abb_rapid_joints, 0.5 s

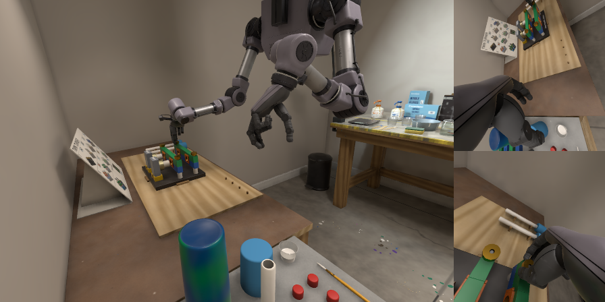R joints 19 2 65 -34 -90 104, 489 -397 141, 3 0 -100, -21 -98 -1, 18, tips 20 32 124, 22 62 125, 5 68 125, -12 43 56, -28 40 51. L joints 9 20 119 31 -103 -49, 451 342 299, 4 38 -93, -52 80 30, 65, tips 15 -7 125, 24 -86 125, 5 -87 125, -11 -40 66, -27 -37 60. Torso joints 796. Base. Camera 845 755 466, -49 -81 -32, -85 53 -5
T_ROB_R: MoveAbsJ [19.1,2.1,64.6,-34.1,-90.1,103.7], vmax, fine, tool0;
T_ROB_R: g_MoveTo 18.4;
T_ROB_R: Set_thumb [20.3,31.5,123.9];
T_ROB_R: Set_index [21.8,62.4,125.3];
T_ROB_R: Set_middle [5.0,67.5,125.4];
T_ROB_R: Set_ring [-11.8,42.9,55.5];
T_ROB_R: Set_little [-27.7,40.0,51.0];
T_ROB_L: MoveAbsJ [8.6,20.2,118.7,31.0,-102.8,-49.1], vmax, fine, tool0;
T_ROB_L: g_MoveTo 64.7;
T_ROB_L: Set_thumb [15.2,-7.1,124.6];
T_ROB_L: Set_index [24.1,-86.5,125.3];
T_ROB_L: Set_middle [5.0,-87.3,125.1];
T_ROB_L: Set_ring [-11.3,-40.3,66.0];
T_ROB_L: Set_little [-27.0,-37.5,59.5];
Set_torso [796.1];
Set_base [0.0,0.0,0.0];

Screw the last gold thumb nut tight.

T_ROB_R: MoveAbsJ [18.6,2.1,65.2,-33.8,-90.6,103.3], vmax, fine, tool0;
T_ROB_R: g_MoveTo 30.7;
T_ROB_R: Set_thumb [18.3,23.1,123.3];
T_ROB_R: Set_index [23.0,70.4,125.0];
T_ROB_R: Set_middle [5.0,74.1,125.3];
T_ROB_R: Set_ring [-11.8,41.9,58.5];
T_ROB_R: Set_little [-27.7,39.0,53.0];
T_ROB_L: MoveAbsJ [8.5,20.2,118.7,31.0,-102.8,-49.1], vmax, fine, tool0;
T_ROB_L: g_MoveTo 64.8;
T_ROB_L: Set_thumb [15.3,-7.1,124.5];
T_ROB_L: Set_index [24.5,-86.3,125.6];
T_ROB_L: Set_middle [5.0,-87.8,125.2];
T_ROB_L: Set_ring [-11.3,-40.3,65.3];
T_ROB_L: Set_little [-27.1,-37.2,59.8];
Set_base [0.0,0.1,0.0];
